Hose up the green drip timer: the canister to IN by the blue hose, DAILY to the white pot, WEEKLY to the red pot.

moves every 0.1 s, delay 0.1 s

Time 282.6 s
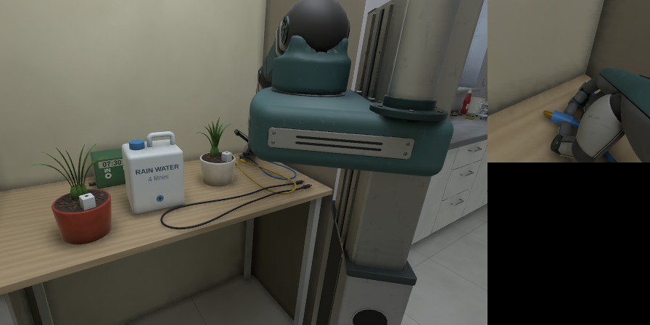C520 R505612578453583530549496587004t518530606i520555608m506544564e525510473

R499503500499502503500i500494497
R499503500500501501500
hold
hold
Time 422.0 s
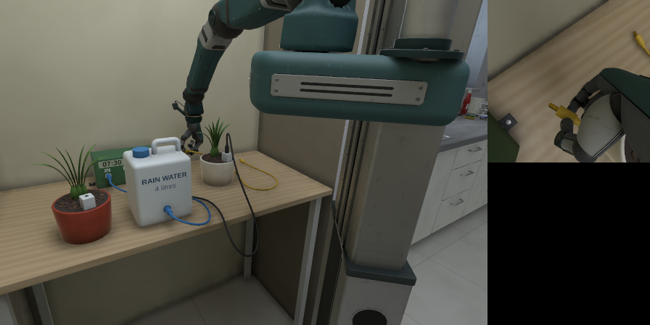C520 R443591520453580463558560555001t517536605i518559607m507545562e488473465

R478506449500510500500
R477511455504511504500
R477515464508511507500
R480518477510510510500
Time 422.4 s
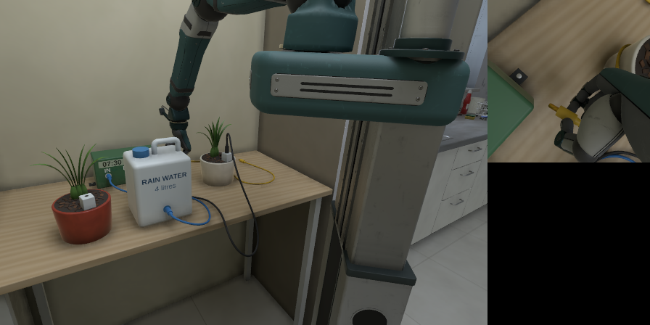C520 R434593499447579470565561546001t517536605i518559607m507545562e479464458

R484518486510509511500
R488516492509508511500
R492513495508506510500
R495510497506504508500
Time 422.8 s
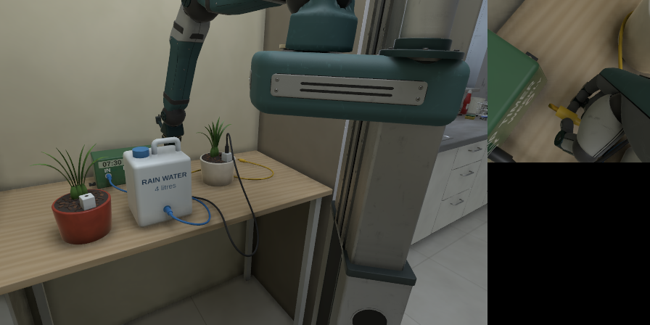C520 R427600493432573488561565545001t517536605i518559607m507545562e474466454

R497507498504503505500t503516492i503485491m500501500
R499504499502502503500t503511495i502488494m500501499
Rt503507497i502492496
hold
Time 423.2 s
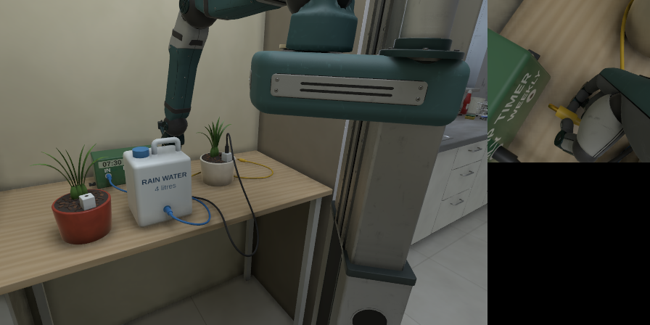C520 R425603492426567495558567546001t517536606i518559607m507545562e473469453

Rt502508497
hold
hold
hold
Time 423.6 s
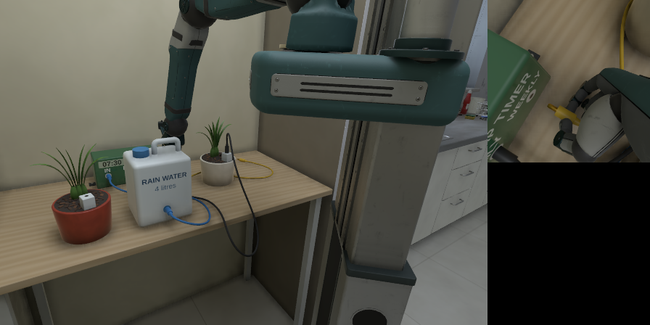C520 R425603492426567496558567546002t518535606i520559608m507546562e473469453

hold
hold
R498499503498501499500
R496497506497502498500
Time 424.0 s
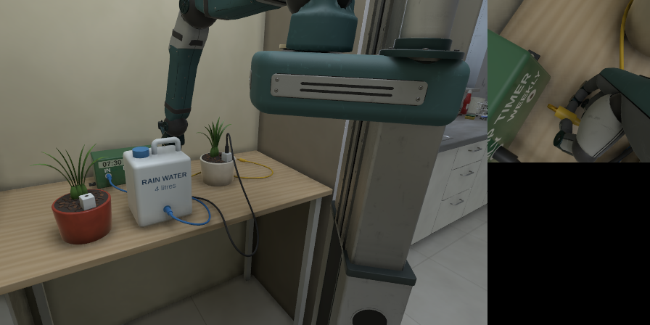C520 R425603492426567496558567546002t518535606i520559608m507546562e473469453

R495497508497502498500
R495498508
R497500505
R499500502
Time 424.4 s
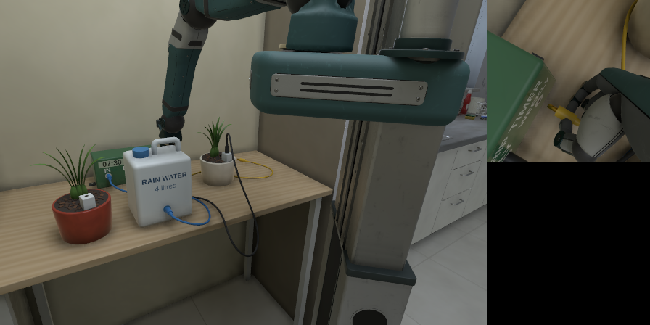C520 R423602495427569495561567543002t518535606i520559608m507546562e473469453

hold
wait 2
R499500501
R498500502
R498500503
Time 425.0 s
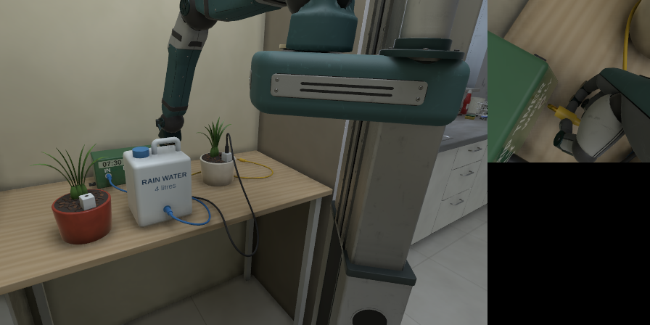C520 R423602495427569495561567543002t518535606i520559608m507546562e473470453

R497500504t503509497i500491495m500500501
R498500505
R498500504
R497499504
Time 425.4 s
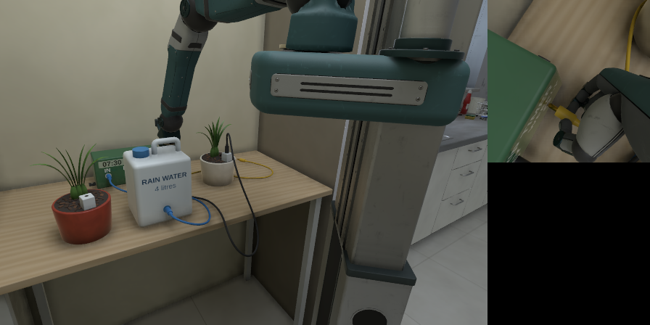C520 R422602497428569495561567543003t518535607i518559608m507546562e473471453

R497499505
hold
Rt503511494i502490494
Rt503513493i502488493
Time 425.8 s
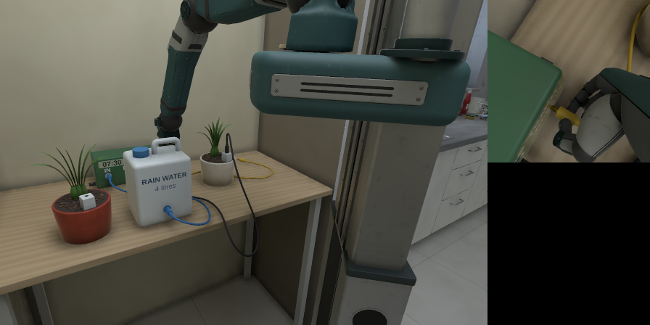C520 R421602498428569495561567543002t518535607i518559607m507546562e474472453

Rt503515492i503487492
R498499502t504519489i504483489
R497499503t504524485i505479485
R496498505
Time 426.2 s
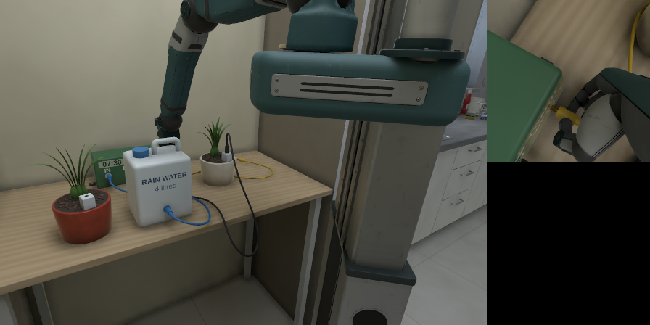C520 R421602498428569495561567543002t518535606i518559607m507546562e474472453

R494498506i505478484
R493497507
R493496507501499500500
R492496508
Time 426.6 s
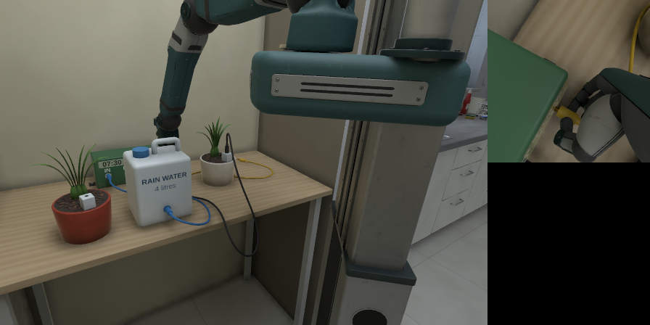C520 R420602499428569495561567542001t518537605i518559607m507546562e474473453

R491495509
R491495509501500501500t503523485
R490494509
R490494508
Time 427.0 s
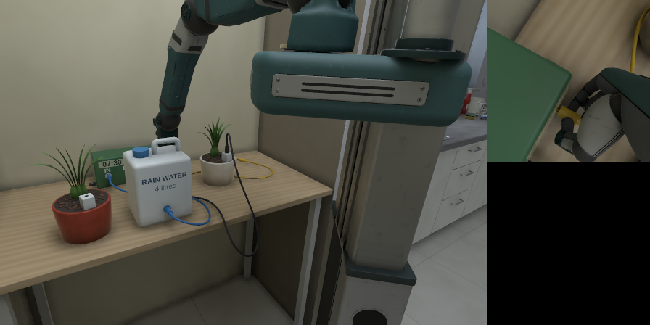C520 R419602499428569494561567542000t517537605i518560607m507546562e474473453

R490494508
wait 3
R491495508
R491495509
R490496509
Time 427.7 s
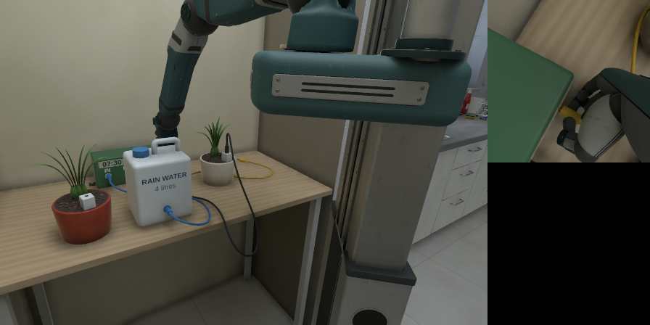C520 R419602500428569495561567542000t515538604i518561607m507546562e474473453

R490496509
R490496508
hold
R492494506
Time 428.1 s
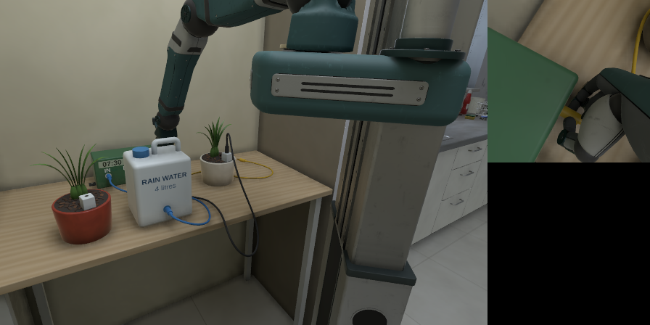C520 R418602501428569495561567542000t515539604i518561607m507546562e474474453

R492494507
R493494507
R493495507
hold
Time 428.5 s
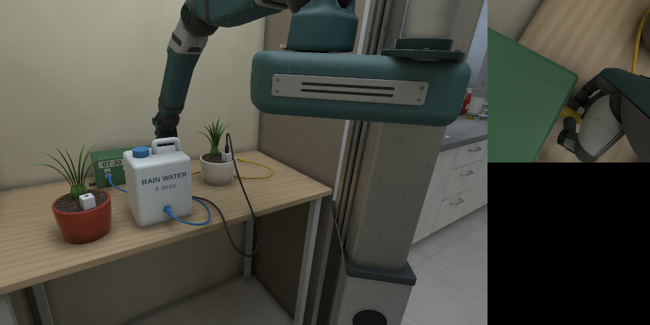C520 R418602501428569495561567542000t515539604i518561607m507546562e474474453

hold
R492495507
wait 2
R496498503501499500500
R500500500500500500500
R501500498
R502500497
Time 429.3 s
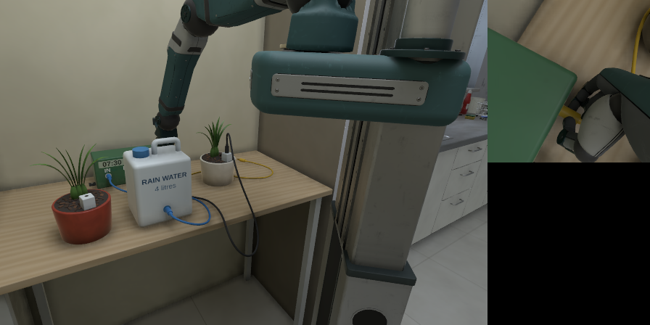C520 R418602500428569495561567542000t516539604i518561607m507546562e474474453

Rt504520487i505477485
hold
Rt504521486i505476484
hold
R500500500
hold
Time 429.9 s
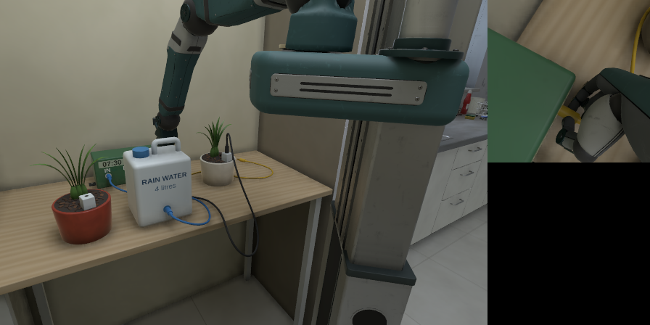C520 R419602500428569495561567542000t517538604i518561607m507546562e474473453

hold
hold
R501500498t503518488i504478487
R501500497t502508496i502490496
Rt500499500i499500500
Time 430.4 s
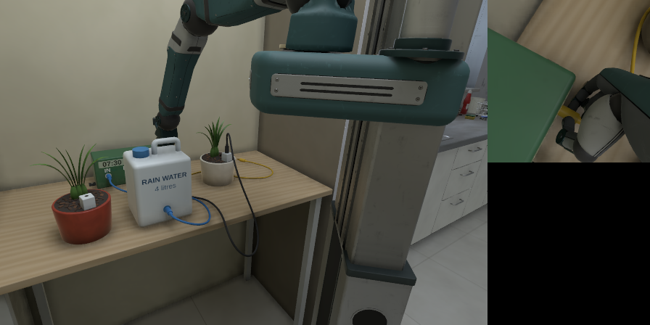C520 R419602500428569495561567542000t517538604i519561608m507546562e474473453

R503498497t499497500i499502499
R512492496t499496500i499504499
R521484493500501500500t499485501i499513499m500499504
R523473485501498499500t498482502i498515499m500499506
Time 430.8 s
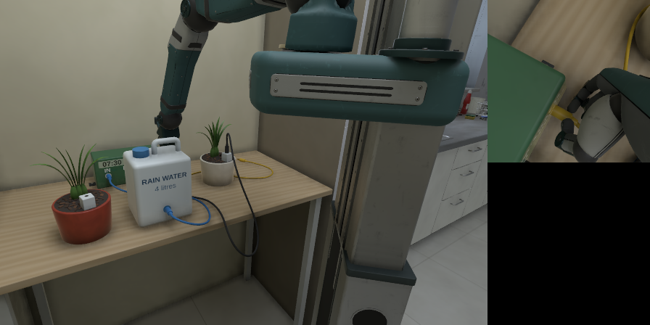C520 R422600499428569495561567542006t516534605i518565607m507546563e474471454

R519466476501493499500t499486502i499511500m500500506
R511464471503487498500t500493501i499504500m500500506
R505466471505483498500t501497500m500499505
R502469474506482498500m500499504
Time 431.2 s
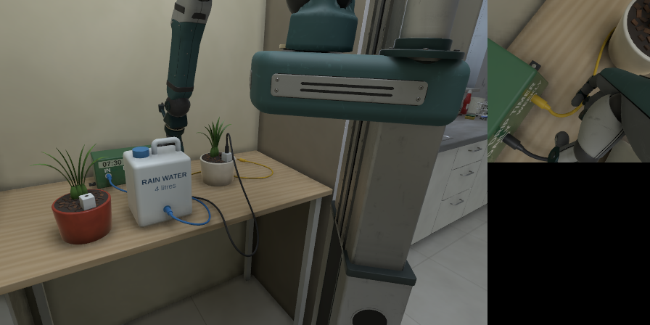C520 R429587489430571489557564552028t515518607i516578607m507545570e475453453

R501472476506481498500m500499503
R501474477506481498500
R502474478507482498500
R502474479507482498500
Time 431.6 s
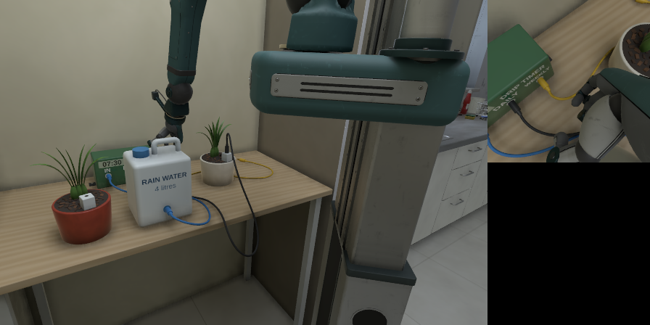C520 R431575480436574478541557571028t516517607i516577607m507543574e476439449

R502474479507482498500
R502475480508482498500
R503476480508482498500
R504477480508482498500
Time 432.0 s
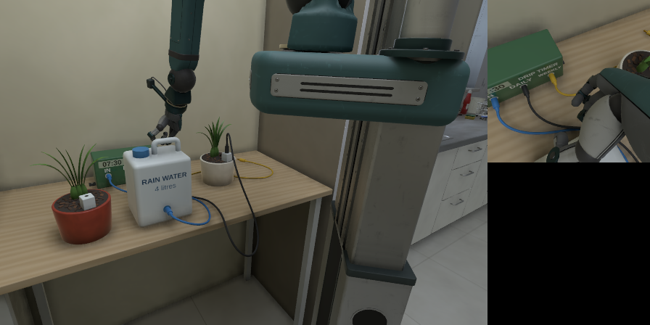C520 R434564471445578471522547585028t516517607i516577607m507543574e478428444

R504477480508483498500
R503477481508483498500
R503477481509482498500
R504478481509482498500
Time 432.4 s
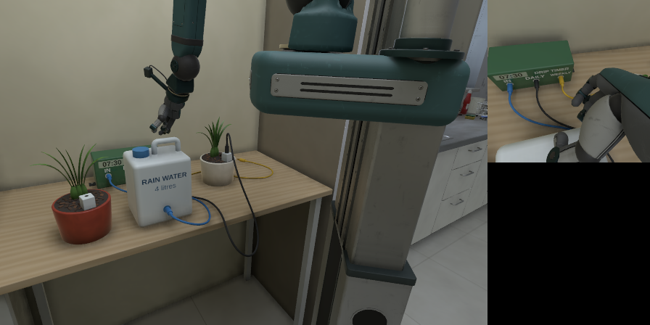C520 R436555464454583469500535594028t516517607i516577607m507543574e481418438

R504479481509483497500
R503479481509483497500
R503480480509483497500
R504481481509483498500
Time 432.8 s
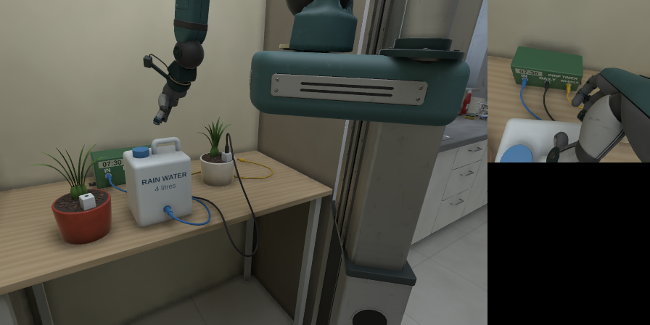C520 R439546456465589470477523595028t516517607i516577607m507543574e484410432

R504483481509483498500
R504486481509483497500
R504491481509484497500
R504500483508486498500
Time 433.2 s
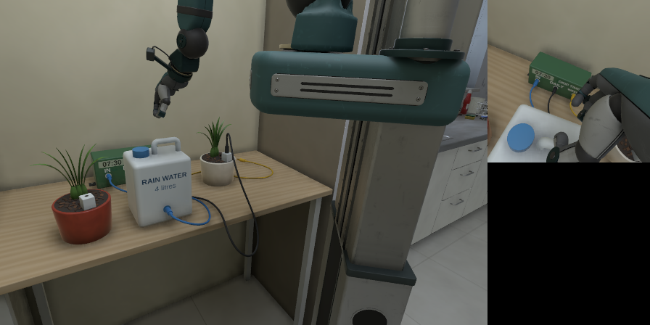C520 R442539449475594476455511589028t516517607i516577607m507543574e488403426

R503510487507489499500
R501518492504493499500
R499520497
R498513500
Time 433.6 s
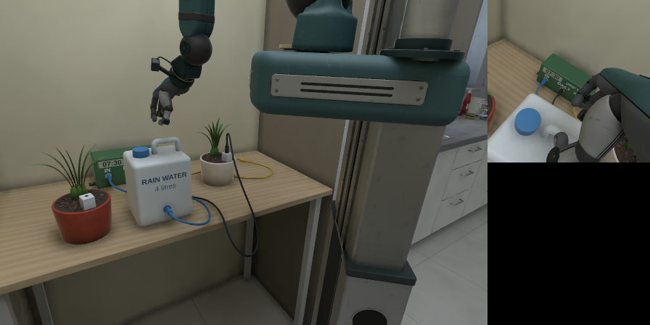C520 R444544445480596481443504582028t516517607i516577607m507543574e485405425

R499505500
hold
hold
R499509502500501501500t501505500i501495500
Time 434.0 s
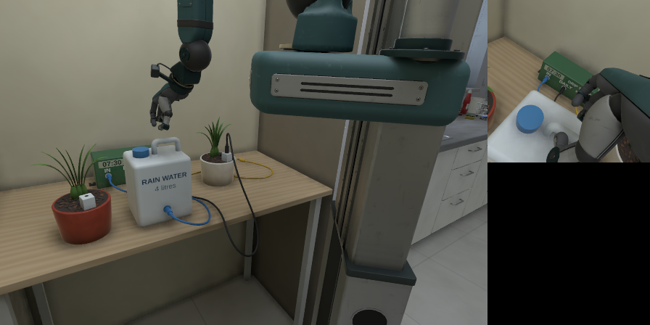C520 R443546445479596481443504582028t516517607i516577607m507543574e482408427

R499518503
R499522502i501495500
R499520501t500501499
R500516500t500509497i501491496m500500498
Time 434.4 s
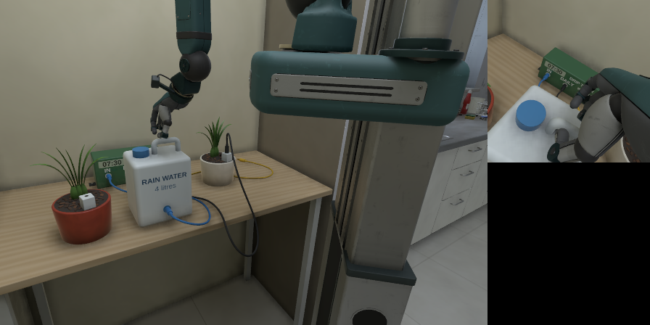C520 R443553446479596481444504583021t517521607i517572607m507543574e479414430

R501511500t499501499i500496499m499500500
R501506500t501510498i502489497m500500498
Rt500497502i499504503m500500501
R500500500i499505502
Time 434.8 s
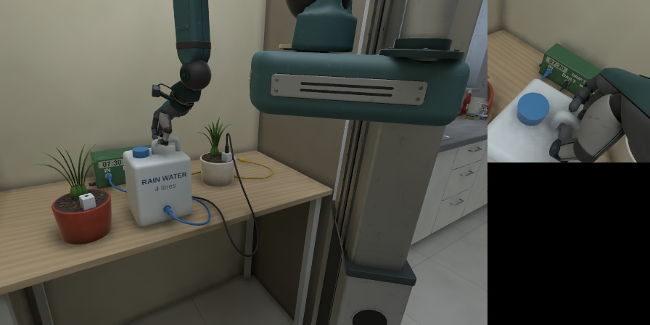C520 R443558445478596481444504583010t517528605i518564605m506543573e475419432

hold
Rt501503500i501496500
Ri501495500
hold
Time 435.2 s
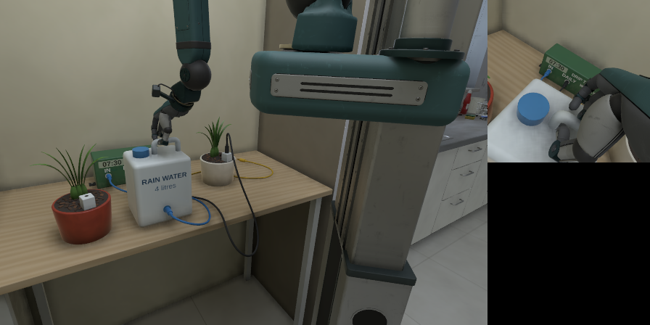C520 R443558445478596481444504583015t517526606i518567608m506543574e475419432

Rt500503500i500495500
hold
Rt500502500i500495500
Rt500502500i500495500
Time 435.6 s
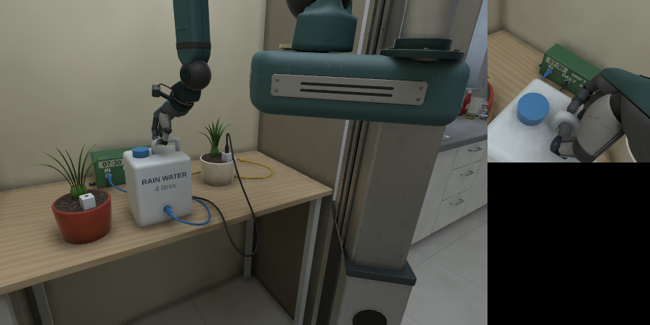C520 R443558445478596481444504583008t517530606i518562608m506543574e475419432

Rt500503500i500495500
R500500500t500503500i500501500
Rt500504500
Rt501502499i501495498
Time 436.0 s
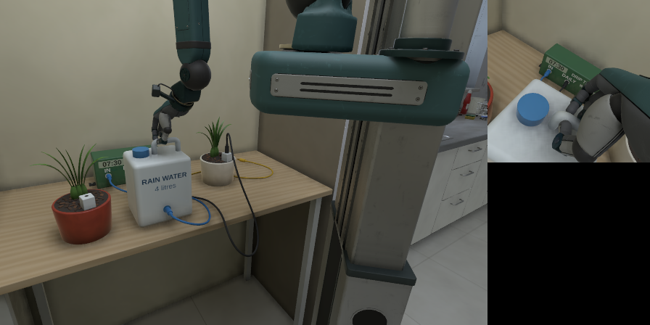C520 R443557446478596481444504583004t517533607i518560608m506543574e475419432

Rt501509495i502487494m500500497
Rt502516491i504481489
Rt502518489i504481487m500500497
Rt502519488i504480487m500500497
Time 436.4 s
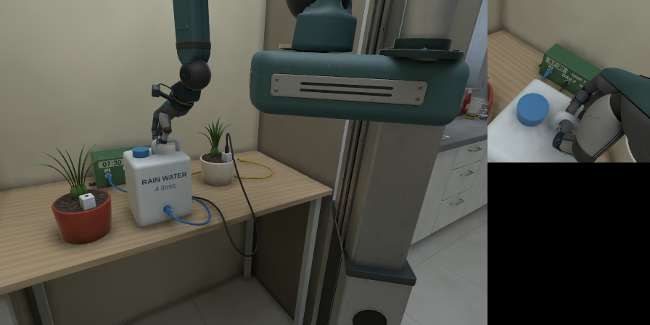C520 R443557446478596481444504583003t518533606i518559608m506543571e475419432

Rm500500497
Rm500500497
Rm500500497
R499500501
R497500505500501501500t502519488m500500497
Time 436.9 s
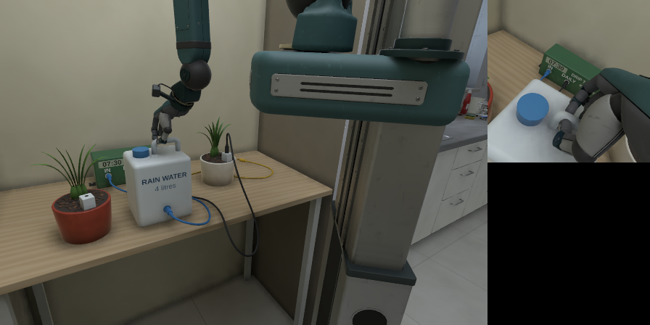C520 R443557446478596481444504583002t518534606i519559608m506543567e476419432

R494499511501502502500
R490499520502503503500
R486500527502504504500m500501498
R486500528502504504500
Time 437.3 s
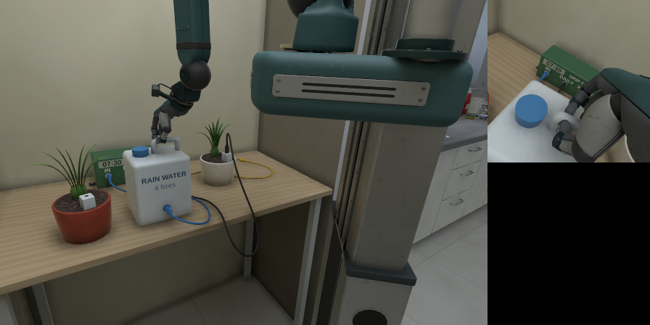C520 R441557448476596483446502584003t518533607i519557609m507543565e476420433

R487500525502504503500
R490500519501503503500
R492500515
R495500510501501501500
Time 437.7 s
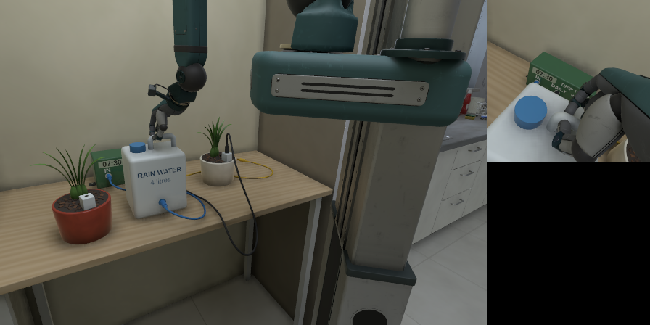C520 R437557457471595486450498586003t518533607i519557609m506544563e476422436

hold
hold
R500500501500500500500
hold
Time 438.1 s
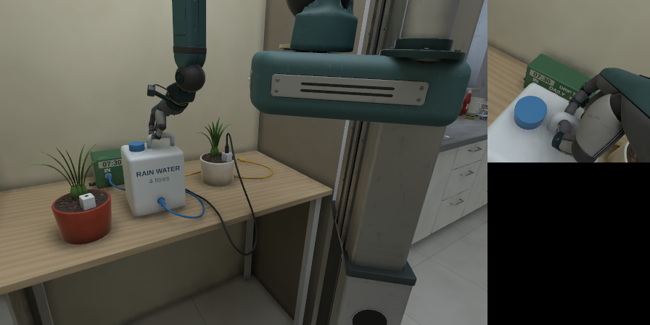C520 R436557458471595486450497587003t518533607i519557609m506544563e476422436

hold
hold
R500500500500500500500
hold
hold
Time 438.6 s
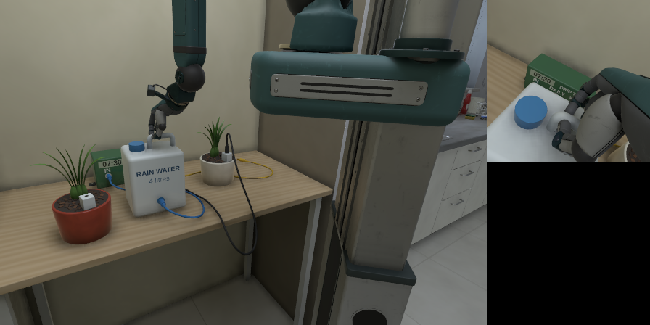C520 R436557458471595486450497586003t518533607i519558609m506544563e476422436

hold
R500500501t502519489
R499500502500501501500t500510495i501490494
R499500504t500499500i500500501
R499500504500501501500t500498500i500502500
Rt500496500i500505500
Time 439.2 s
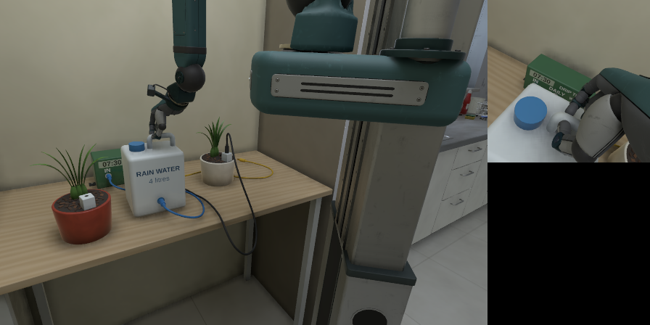C520 R436557459470595486450497587004t519531608i518557609m506544563e476422436

Rt498489499i499515499m500499503
R499499501t495482500i498519499m500500506
R503488502500501500500t496482501m500500506
R508476503500502500500t499494499i499507499m500500506
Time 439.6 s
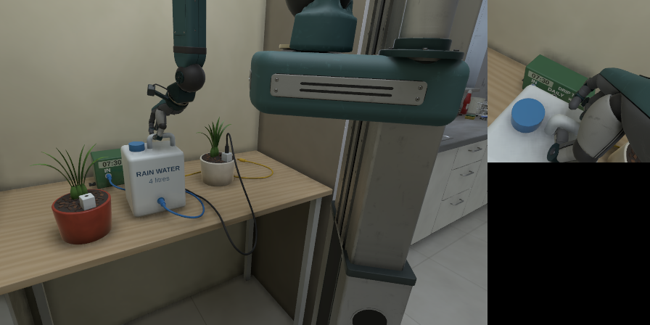C520 R435557459470594487451497587026t516517608i517574608m507544567e476422437

R516467508500504500500t501502498m500500505
R524465513500507501500t501505499m500500504
R533473521500510501500i499500500
R540485527500513502500
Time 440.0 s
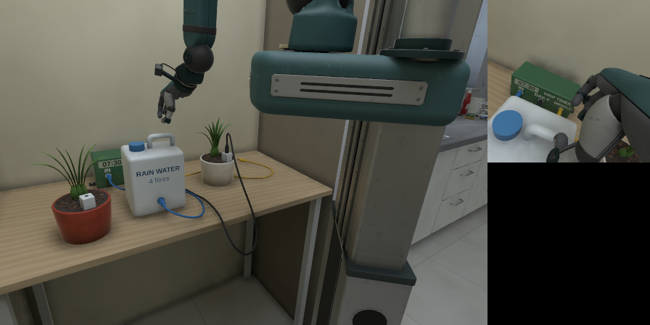C520 R443543464468594489458496591029t516516607i517577608m506544573e485411434

R543495531500515502500m500500501
R544500533501515502500
R545504534501515502500
R545506534501515502500
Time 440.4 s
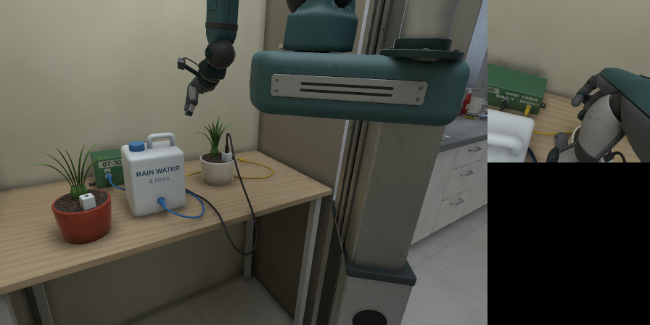C520 R460541477464593497478495597029t516517607i516578608m506544574e495408440

R545508534501515502500
R545510535501515502500
R543512535500515502500
R543513536500514501500
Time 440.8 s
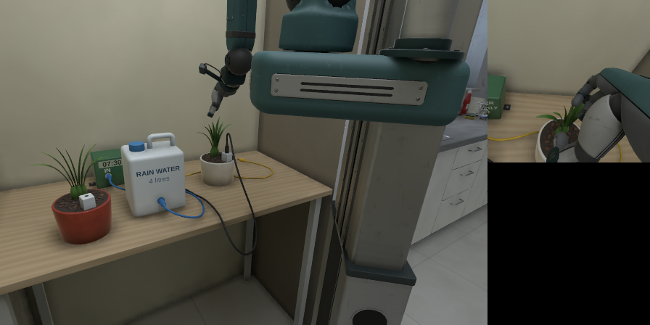C520 R476545492461592505500494600029t516517607i516578608m506544574e504411449

R542515536501513501500
R541516537501513501500
R539518538500512501500
R537519538499511501500
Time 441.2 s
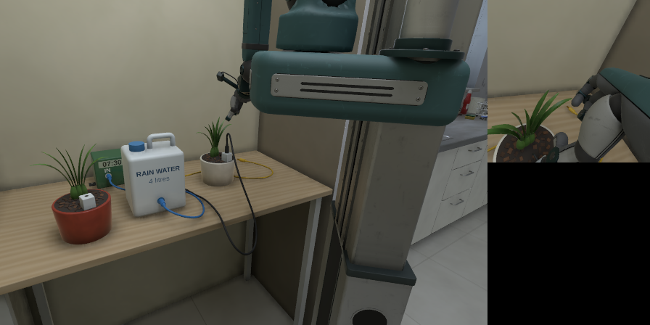C520 R492551508461591513519494598029t516517607i516578608m506544574e513418459

R533522539499510501500
R529524540500509501500
R525526542499507501500
R521528543499506500500
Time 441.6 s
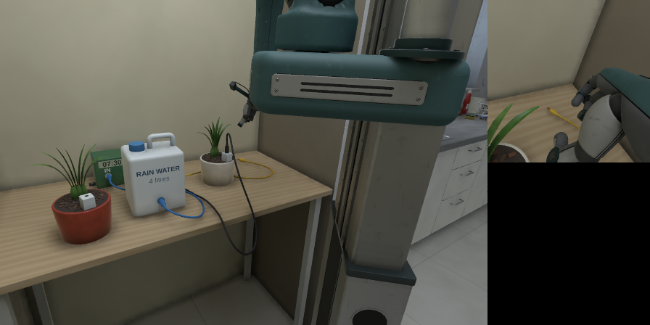C520 R503560525461590517532496595029t516517607i516578608m506544574e520428467

R517529543499505500500
R513531543498504500500
R509533542498503500500
R506536541499502500500
